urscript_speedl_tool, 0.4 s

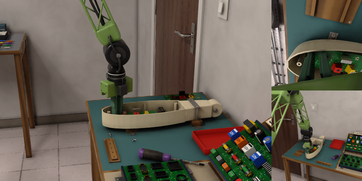R -67 576 1246, 0 100 0, 79 1 61, 12. Base. Camera 1414, 0 36 93, 100 0 0

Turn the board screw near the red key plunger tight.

speedl(in_tool([-0.020, -0.013, 0.000, 0.00, 0.00, 0.00]), a=5)
rq_move(226)
set_base([0.000, 0.001, 0.005])
